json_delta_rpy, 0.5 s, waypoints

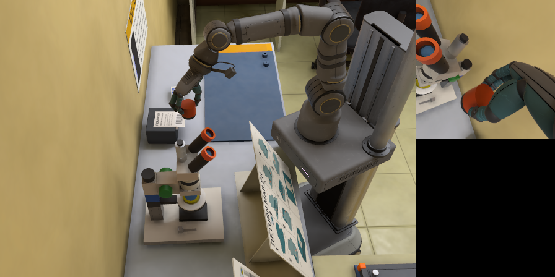R 491 -70 385, 1 -1 -100, 99 10 1, 35, tips 13 14 104, 18 61 105, 3 61 105. Base. Camera 792 702 1225, -27 -59 -76, -89 45 -3

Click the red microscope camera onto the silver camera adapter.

{"arm": {"position": {"x": 60.5, "y": 86.9, "z": 57.4}, "rotation": {"roll": 0.1, "pitch": -0.5, "yaw": 0.0}, "grip": 0.25, "thumb": {"thumb_x": 2.2, "thumb_y": 23.1, "thumb_z": -5.9}, "index": {"index_x": -0.6, "index_y": -14.0, "index_z": -3.3}, "middle": {"middle_x": 0.5, "middle_y": -7.9, "middle_z": -2.2}}, "base": {"forward": 0.0, "left": 0.1, "turn_left": 0.0}}
